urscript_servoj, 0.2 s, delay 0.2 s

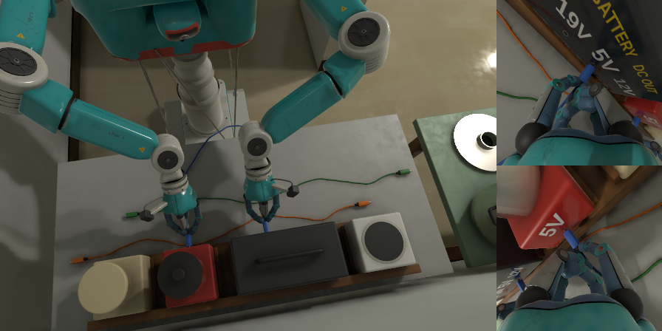R joints 105 25 -112 83 58 -51 -78, 617 -46 60, 67 1 -75, -75 0 -67, 0, tips 0 15 99, 8 0 123, 0 -15 76, -7 0 123. L joints 90 42 -95 94 -133 61 92, 616 144 61, 66 2 -75, 75 4 66, 0, tips 0 -15 98, 7 0 124, 0 15 76, -7 0 124. Torso joints 362. Base. Camera 744 79 840, -33 6 -94, 16 99 1
servoj([1.8278, 0.4303, -1.9488, 1.4508, 1.0169, -0.8942, -1.3633]) # right
rq_move(255) # right
set_thumb([0.000, 0.015, 0.099]) # right
set_index([0.008, 0.000, 0.123]) # right
set_middle([0.000, -0.015, 0.076]) # right
set_ring([-0.007, 0.000, 0.123]) # right
servoj([1.5693, 0.7377, -1.6534, 1.6408, -2.3169, 1.0607, 1.6016]) # left
rq_move(255) # left
set_thumb([0.000, -0.015, 0.098]) # left
set_index([0.007, 0.000, 0.124]) # left
set_middle([0.000, 0.015, 0.076]) # left
set_ring([-0.007, 0.000, 0.124]) # left
set_torso([0.362])
set_base([0.000, 0.000, 0.0000])

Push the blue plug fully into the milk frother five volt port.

servoj([1.8200, 0.4215, -1.9464, 1.4089, 1.0367, -0.8788, -1.3991]) # right
set_thumb([0.000, 0.024, 0.086]) # right
set_index([-0.007, 0.000, 0.114]) # right
set_middle([0.000, -0.017, 0.079]) # right
set_ring([0.008, 0.000, 0.114]) # right
servoj([1.5681, 0.7259, -1.6503, 1.5991, -2.3019, 1.0427, 1.5738]) # left
rq_move(254) # left
set_thumb([0.000, -0.024, 0.085]) # left
set_index([-0.008, 0.000, 0.115]) # left
set_middle([0.000, 0.017, 0.080]) # left
set_ring([0.008, 0.000, 0.114]) # left
